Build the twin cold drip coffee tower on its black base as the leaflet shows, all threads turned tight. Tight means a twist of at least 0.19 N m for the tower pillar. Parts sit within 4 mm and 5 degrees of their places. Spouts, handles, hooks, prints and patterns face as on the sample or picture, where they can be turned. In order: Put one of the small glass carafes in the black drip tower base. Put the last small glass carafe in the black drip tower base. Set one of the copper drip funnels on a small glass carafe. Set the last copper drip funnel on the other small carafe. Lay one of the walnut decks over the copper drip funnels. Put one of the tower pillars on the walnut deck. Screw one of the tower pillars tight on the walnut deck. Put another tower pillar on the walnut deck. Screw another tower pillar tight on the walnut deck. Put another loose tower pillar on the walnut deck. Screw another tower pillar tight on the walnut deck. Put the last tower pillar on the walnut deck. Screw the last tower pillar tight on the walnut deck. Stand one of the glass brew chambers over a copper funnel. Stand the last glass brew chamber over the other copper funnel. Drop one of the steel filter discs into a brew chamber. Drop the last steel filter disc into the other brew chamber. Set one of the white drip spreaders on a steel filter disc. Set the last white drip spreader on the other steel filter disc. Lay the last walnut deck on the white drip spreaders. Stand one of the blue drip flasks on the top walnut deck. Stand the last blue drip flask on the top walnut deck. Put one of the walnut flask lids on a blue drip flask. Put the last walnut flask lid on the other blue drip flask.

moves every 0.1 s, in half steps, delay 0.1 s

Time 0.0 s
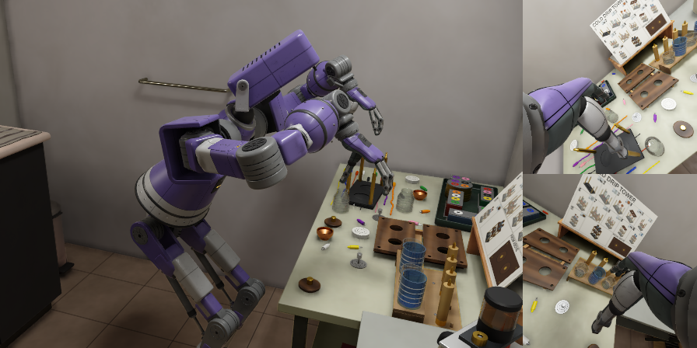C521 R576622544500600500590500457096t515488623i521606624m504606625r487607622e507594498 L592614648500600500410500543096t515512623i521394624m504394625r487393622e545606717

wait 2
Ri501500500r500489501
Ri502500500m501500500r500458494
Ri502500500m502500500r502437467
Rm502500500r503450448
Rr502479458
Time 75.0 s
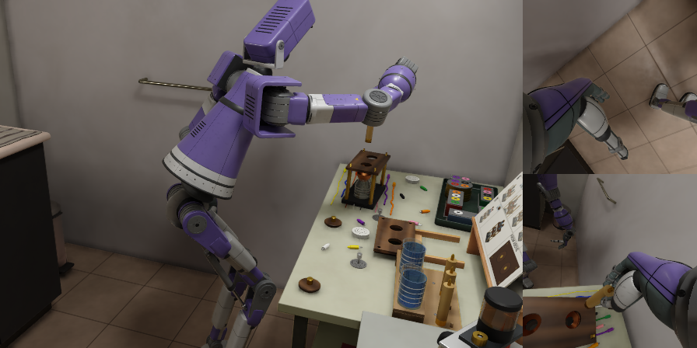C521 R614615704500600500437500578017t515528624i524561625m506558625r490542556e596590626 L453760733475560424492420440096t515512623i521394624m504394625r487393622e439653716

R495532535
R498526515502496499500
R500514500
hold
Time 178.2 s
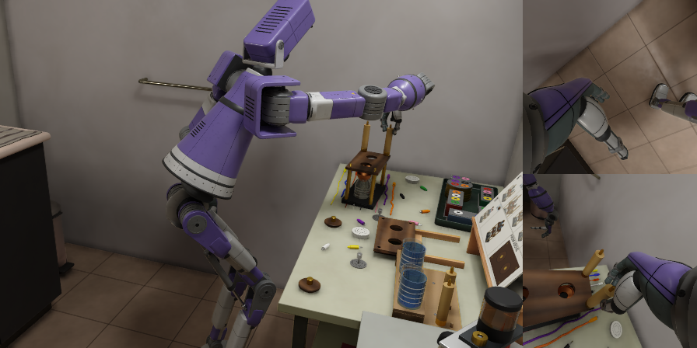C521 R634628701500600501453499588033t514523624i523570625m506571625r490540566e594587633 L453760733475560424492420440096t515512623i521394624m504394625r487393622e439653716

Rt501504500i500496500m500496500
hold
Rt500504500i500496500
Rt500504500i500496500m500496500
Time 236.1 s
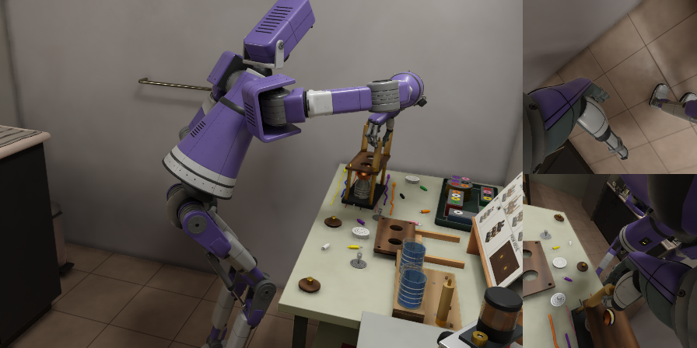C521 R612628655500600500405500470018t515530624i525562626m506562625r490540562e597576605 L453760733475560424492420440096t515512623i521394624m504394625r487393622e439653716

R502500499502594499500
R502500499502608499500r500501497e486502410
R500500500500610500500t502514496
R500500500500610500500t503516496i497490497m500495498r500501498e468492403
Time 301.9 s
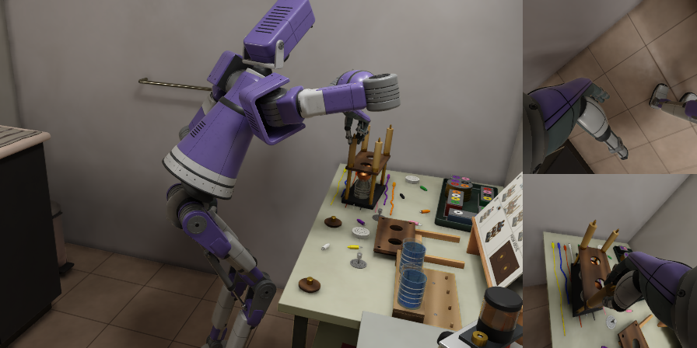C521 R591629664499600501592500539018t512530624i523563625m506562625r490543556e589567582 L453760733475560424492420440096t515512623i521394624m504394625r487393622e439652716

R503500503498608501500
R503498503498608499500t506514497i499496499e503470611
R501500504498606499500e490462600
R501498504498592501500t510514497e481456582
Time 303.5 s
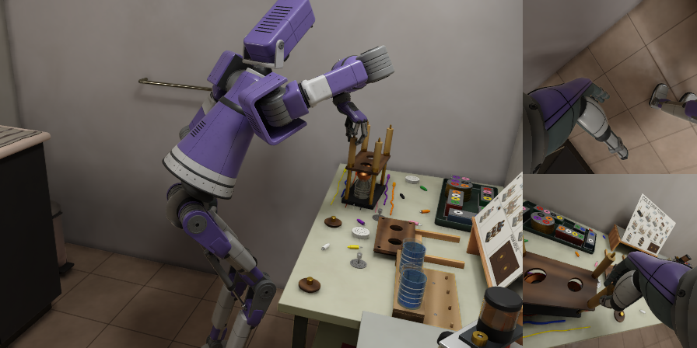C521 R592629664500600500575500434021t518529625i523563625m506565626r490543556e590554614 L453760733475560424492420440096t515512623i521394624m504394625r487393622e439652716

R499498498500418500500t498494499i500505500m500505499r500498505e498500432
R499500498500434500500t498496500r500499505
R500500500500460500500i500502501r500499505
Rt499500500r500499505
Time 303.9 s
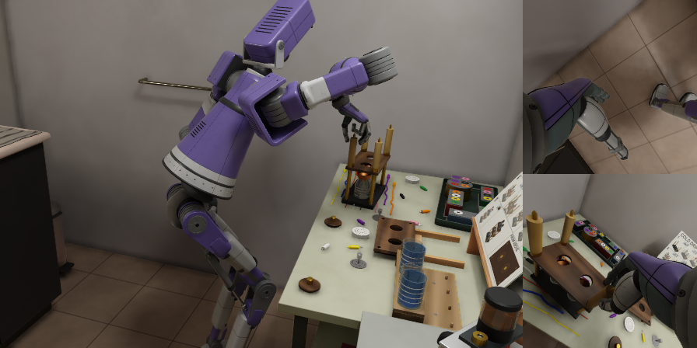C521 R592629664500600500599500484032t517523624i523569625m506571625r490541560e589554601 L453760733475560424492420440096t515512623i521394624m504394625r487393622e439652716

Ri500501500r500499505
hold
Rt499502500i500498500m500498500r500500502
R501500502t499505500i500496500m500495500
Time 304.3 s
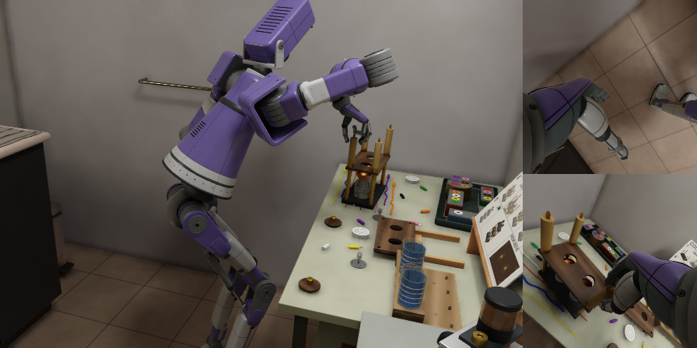C521 R592629664500600500600500491033t516523624i523570625m506571625r490540565e589555599 L453760733475560424492420440096t515512623i521394624m504394625r487393622e439652716

hold
R499502502t500504500i500495500m500495500
Rt500499500i500496500m500495500
R500500500500518500500i500496500m500495500
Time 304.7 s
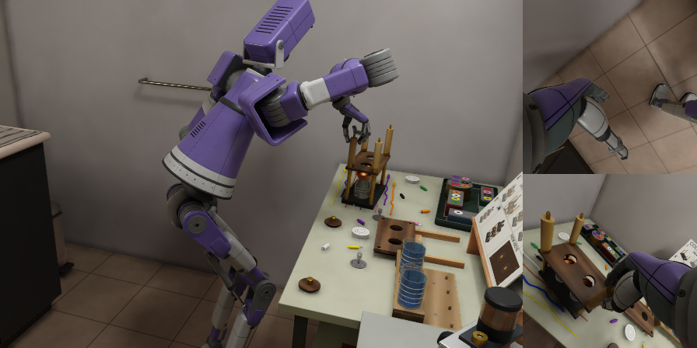C521 R592629664500600500600500491024t515527624i523566625m506566625r490540566e589555600 L453760733475560424492420440096t515512623i521394624m504394625r487393622e439652716

R500500500500540500500i500495500m500495500
R500500500500568500500m501500500e500492562
R500500500500592500500i500495500m500501499
R498500501500588500500t501510498i500496499m500494498r500500499
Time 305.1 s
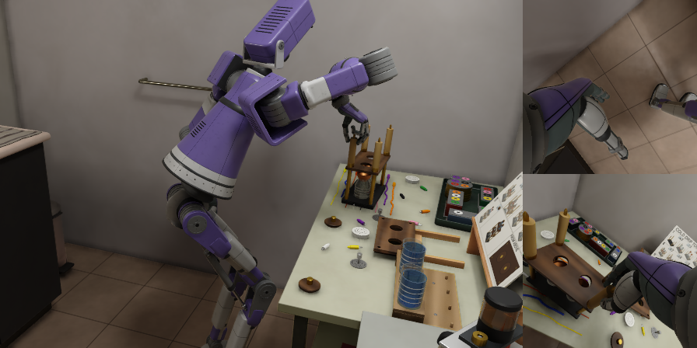C521 R592629664500600500596500472022t515525624i523561625m506563626r490540566e590554607 L453760733475560424492420440096t515512623i521394624m504394625r487393622e439652716

R498500501500570500500t502521494i499491496m499488495r500500497e499504544
R498500501500542500500t503530489i497487494m499483493
Rm499482492r500500497
R498500499i497487495m499481492r500500497
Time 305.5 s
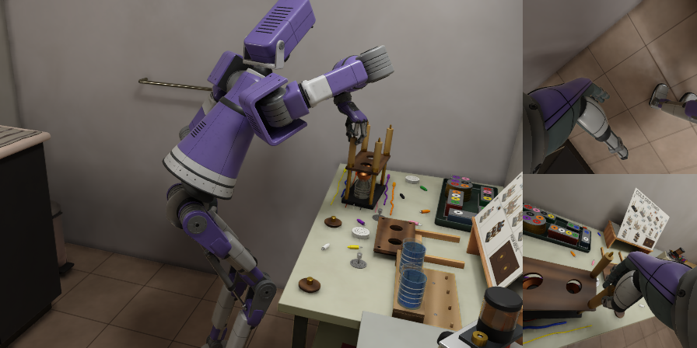C521 R592629665501600500565500424015t514530623i524558625m506564626r490540564e590555616 L453760733475559424492420440096t515512623i521394624m504394625r487393622e439653716

hold
Rt504523492i498489496m499483493r500500498
R498500499501496502500t501510497i499496498m500493497r500500501
R498500499501490502500t500499500i500501500m500501500
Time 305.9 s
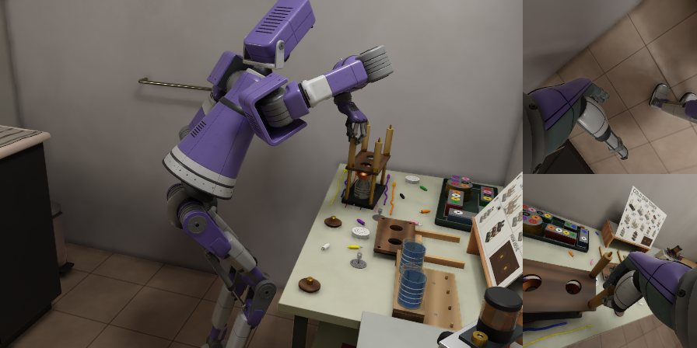C521 R592629665501600500564500423015t514531624i524558625m507563626r490540561e590555617 L453760733475559424492420440096t515512623i521394624m504394625r487393622e439652716

R498500499500476500500i500501500m500501500
R498500499500458500500t500498500i500501500m500501500
R498500499500448500500t499498500i499502500m500502500
R499500498500448500500t499496500i499504500m500505500
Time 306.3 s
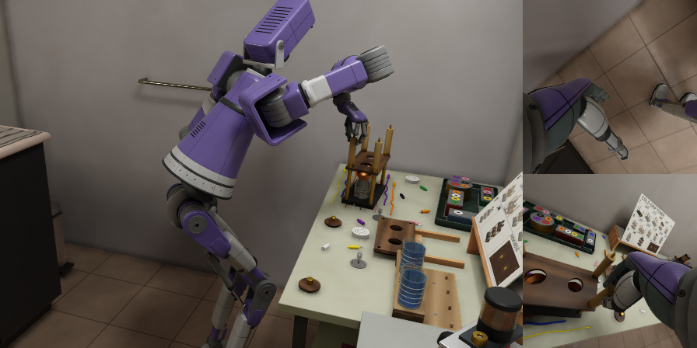C521 R592629665500600500575500434020t515528624i524560625m507566626r490540562e590555614 L453760733475559424492420440096t515512623i521394624m504394625r487393622e439652716

R499500498500448500500t500494500i500510500m500506499r500500502e498494461
R500500500500448500500i500510500m500503499r500500503
R500500500500464500500t501498500i500506500r500500503
R500500500500484500500i500501500r500500502
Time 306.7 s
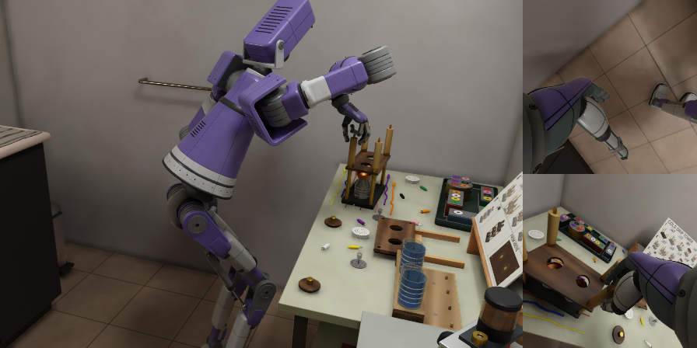C521 R592629664500600500592500461031t514524624i524568625m507571626r490540563e589554607 L453760733475560424492420440096t515512623i521394624m504394625r487393622e439652716

R500500500
Rt500501501
Ri500499500m500498500
Rt500504500i500496500m500495500
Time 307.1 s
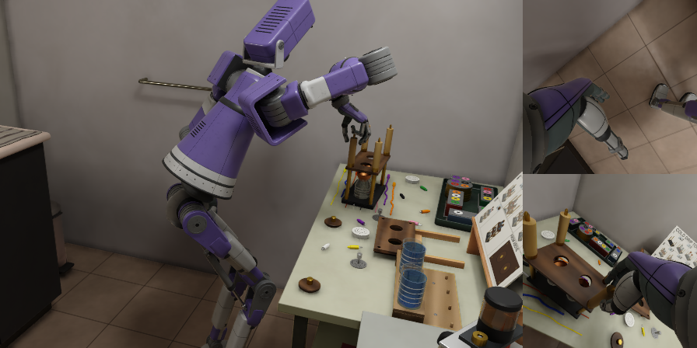C521 R592629664500600500596500472033t515523624i524571625m507571625r490540566e590554605 L453760733475560424492420440096t515512623i521394624m504394625r487393622e439652716

R499500498t500506500i500496500
Ri500496500m500495500
R499500498500502500500t500504500i500496500m500495500
R500500500500518500500t500499500i500496500m500495500
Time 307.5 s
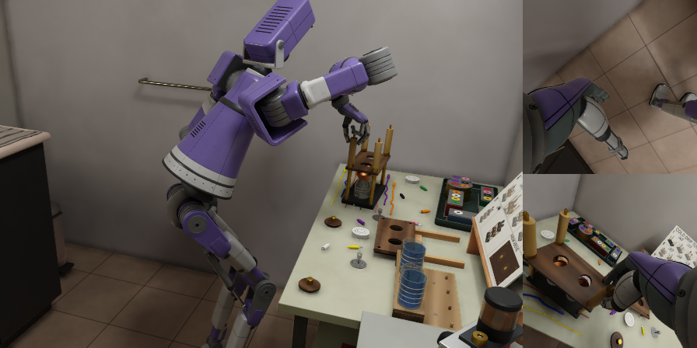C521 R592629664500600500596500472023t515527625i524566625m507565625r490540566e590554605 L453760733475560424492420440096t515512623i521394624m504394625r487393622e439652716

R500500500500538500500i500495500m500495500
R501500502500552500500i500495500m499500500
R499500502500556500500i500495500e499498542
R498500501500556500500t501510498i499497499m499494498
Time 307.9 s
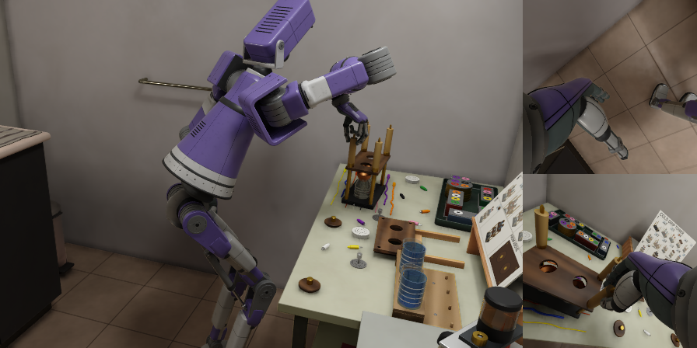C521 R592629664500600500584500446021t515526625i524561626m506563626r490540566e590555610 L453760733475560424492420440096t515512623i521394624m504394625r487393622e439652716

R498500501500552500500t502522494i498492497m500487495r500500497
R498500501500536500500t503530488i497487494m499483492
Rt504529488i498486494m499482491r500500497
Rr500500497
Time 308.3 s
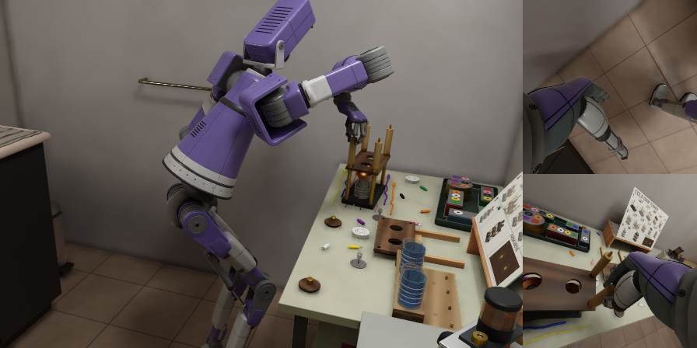C521 R592629664501600500564500423016t513530624i523560625m506563626r490540563e590555616 L453760733475559424492420440096t515512623i521394624m504394625r487393622e439652716

Rt506528489
Rr500500497
R498500499501506502500r500501497e497494503
R498500499501512502500e492486508
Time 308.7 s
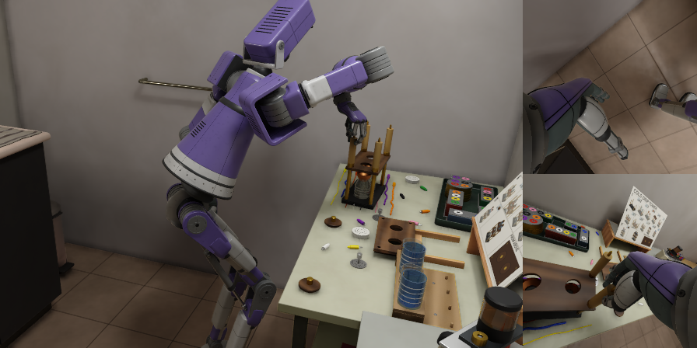C521 R592629664501600500564500423016t513530624i525559625m506563626r490540560e590555616 L453760733475560424492420440096t515512623i521394624m504394625r487393622e439652716

R498500499500514500500
R498500499500514500500t507528488r500501498e490484511
R498500499500514500500
R498500499500514500500
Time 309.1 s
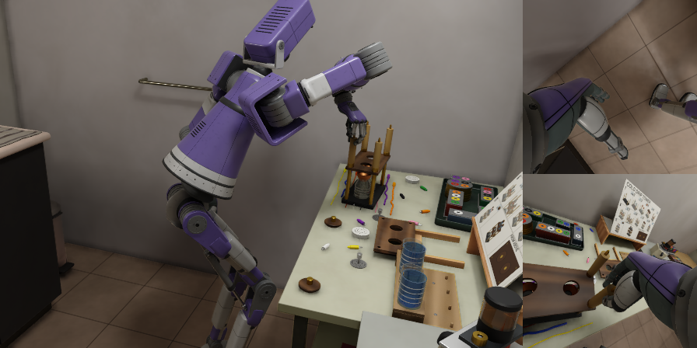C521 R592629664500600500556500417016t513530624i525559625m506563626r490542557e588553618 L453760733475560424492420440096t515512623i521394624m504394625r487393622e439652716

hold
hold
R498498499501498502500t506524492i497490496m499484493r500501499
R498500499501490502500t503511497i499496498m500493497r500501500
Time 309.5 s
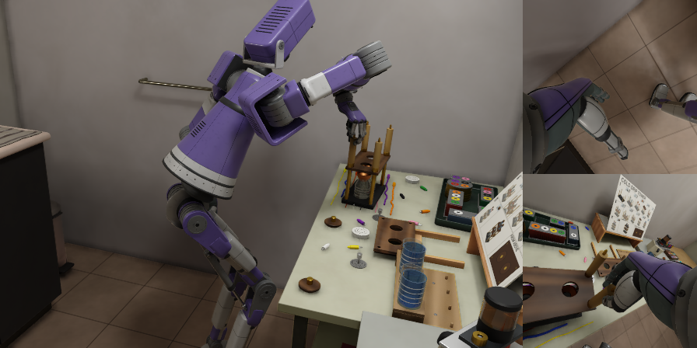C521 R592629664501600500552500414016t513530623i525559625m506563626r490542556e588552619 L453760733475560424492420440096t515512623i521394624m504394625r487393622e439652716

R496500499500474500500t500499500i500501500m500501500r500499500
R495500497500456500500r500499501
R497500497500440500500t499498500i500501500m500501500
R499500498500432500500t499498500i500501500m500502500
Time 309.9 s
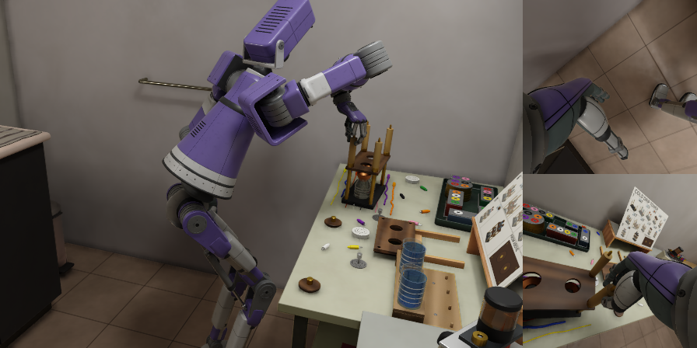C521 R591629664500600500569500428020t514528624i525562625m506565626r490542556e588552617 L453760733475559424492420440096t515512623i521394624m504394625r487393622e439652716

R501498498500434500500t500496500i500504500m500505500e496492455
R501498498500444500500t501494500i500508500m500506500r500499504
R499500498500464500500t501496500i499507500m500504499r500499505
Rr500499506
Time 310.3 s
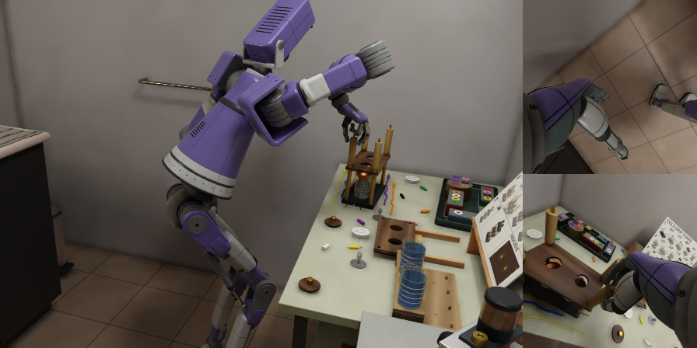C521 R591629664500600500593500463031t514523624i525568625m506570626r490541559e588551608 L453760733475560424492420440096t515512623i521394624m504394625r487393622e439652716

R501500502t501500500i499501500r500499505
Rr500499504
hold
hold
Rt500504500i500496500m500495500
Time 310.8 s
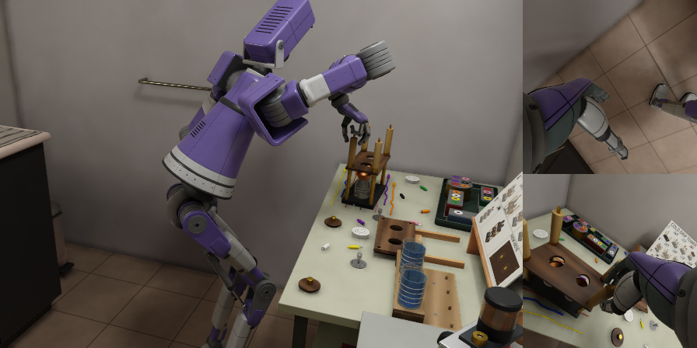C521 R591629664500600500594500465033t515523624i524570625m506571625r490540565e588551607 L453760733475560424492420440096t515512623i521394624m504394625r487393622e439652716

hold
Ri500496500m500495500
Rt500503500i500496500m500495500
Ri500496500m500495500
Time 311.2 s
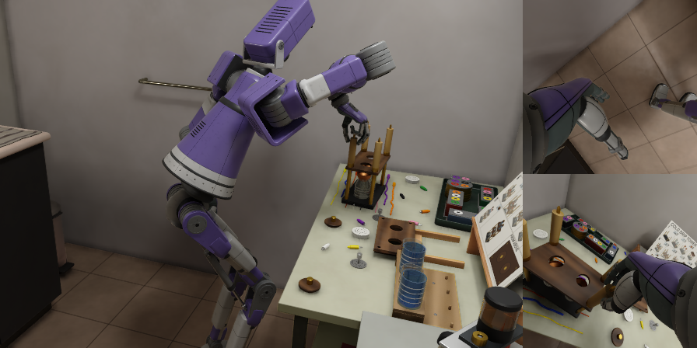C521 R591629664500600500594500465024t515526624i524566625m506565625r490540566e588551607 L453760733475560424492420440096t515512623i521394624m504394625r487393622e439652716

Rt500503500i500496500m500495500
Rt500498500i500495500m500499500
Rt500504500i499498500m500497499
Rt502516496i498493498m500492497r500501498
Rt502522493i498491496m500490495r500500497
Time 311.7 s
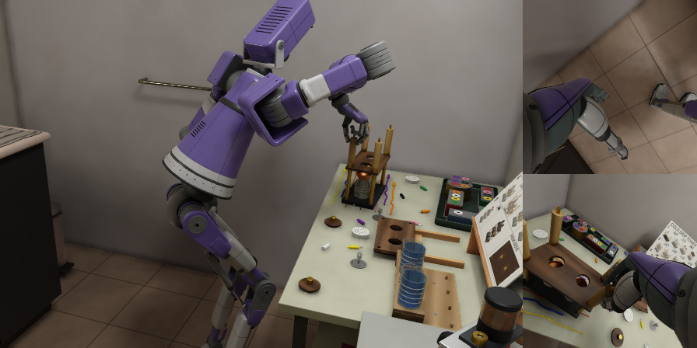C521 R592629664500600500594500465020t515527624i524562626m506562625r490540565e588551607 L453760733475560424492420440096t515512623i521394624m504394625r487393622e439652716

Ri498490496r500500497
Rt502521493i498488496m499488495r500500497
R500500500500512500500r500500497
R500500500500532500500r500500497
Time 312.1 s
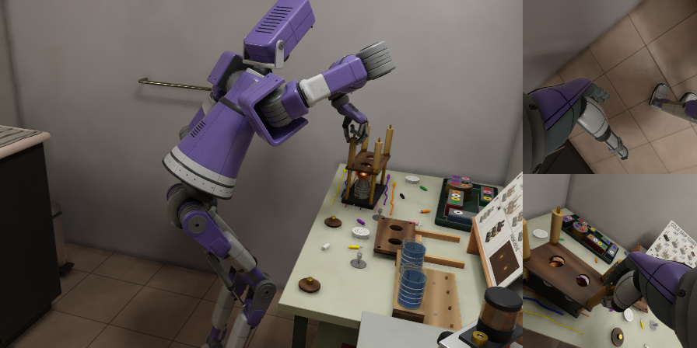C521 R591629664500600500594500465017t515529624i524562625m507561625r490540562e588551607 L453760733475560424492420440096t515512623i521394624m504394625r487393622e439652716

R498500501500554500500r500501497
R498500501500572500500t503523493r500501497e499502550
R498500501500574500500t506525491i498488496m499486494
R496500501500566500500t508528490i498486495m499484493r500501498
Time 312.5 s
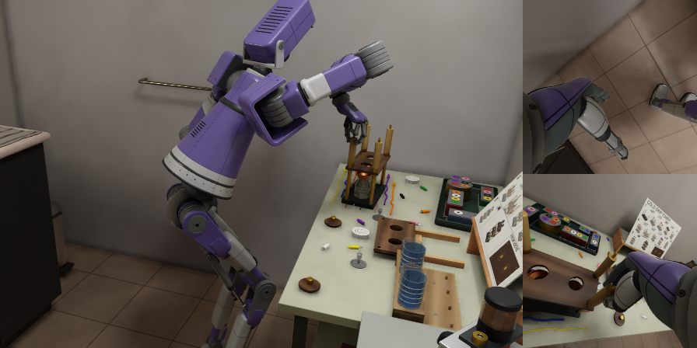C521 R592629664500600500572500431016t510530623i524561625m506561625r490541558e588551614 L453760733475560424492420440096t515512623i521394624m504394625r487393622e439652716

R496500501500546500500t511528489i497486495m499483492
R498500501500522500500t513528489r500501499
Ri496486494r500501499
Rt514527489i496484493
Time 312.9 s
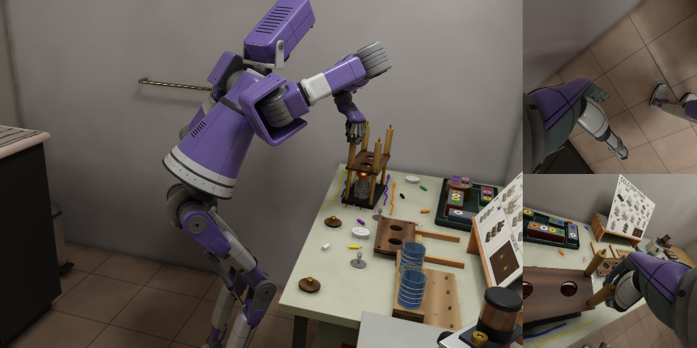C521 R591629664501600500551500414013t508532623i525561625m504560625r490542556e588553619 L453760733475560424492420440096t515512623i521394624m504394625r487393622e439652716

hold
Rt507514496i498491498m501493497
Rt499500500i500500501m500500501
R501498502t500499500i500501500m500501500
Rt500498500i500501500m499501500
Rt501498500i500501499m500502499
R500500500t501497500i500502499m500502499
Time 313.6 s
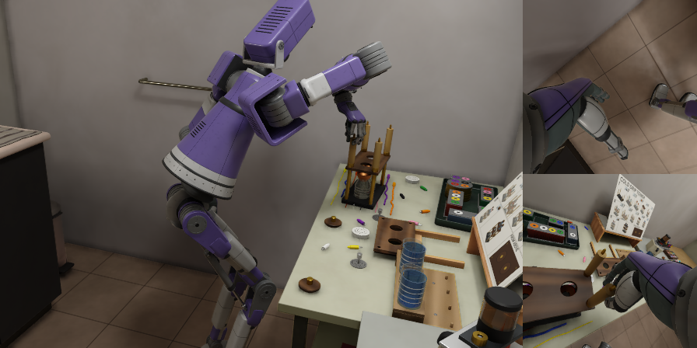C521 R591629664501600500551500414017t508531623i525563626m504561626r490543555e588552619 L453760733475560424492420440096t515512623i521394624m504394625r487393622e439652716

Rt503492500i500508499m501510499r500498504
Rt504489501i499512500m501515500r500497506
Rt505492501i499509500m502511500r500498508
Ri499504500m501504500
